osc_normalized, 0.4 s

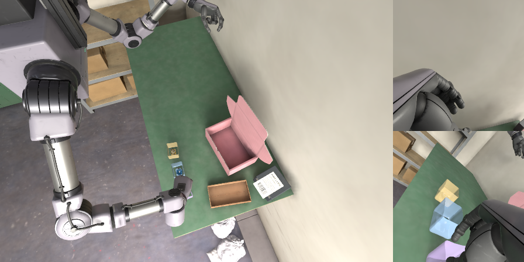R 291 -383 49, 15 16 -98, 29 94 20, 12, tips 15 27 125, 22 66 126, 5 44 74, -11 40 66, -27 38 59. L 600 188 391, 0 -81 -59, -100 1 0, 31, tips 15 -24 124, 23 -70 125, 5 -70 125, -11 -40 66, -27 -37 59. Base. Camera 332 -619 1057, 8 44 -90, 97 -25 -3

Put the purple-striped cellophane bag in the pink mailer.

[0.000, 0.000, 0.000, 0.000, 0.000, 0.000, 0.93, 0.000, 0.038, -0.001, -0.005, -0.045, 0.000, 0.000, 0.000, 0.000, 0.000, 0.000, 0.000, 0.000, 0.000, 0.000, 0.000, 0.000, 0.000, 0.000, 0.000, 0.000, 0.35, 0.000, 0.000, 0.000, 0.000, 0.000, 0.000, 0.000, 0.000, 0.000, 0.000, 0.000, 0.000, 0.000, 0.000, 0.000, 0.000, 0.000, 0.000]
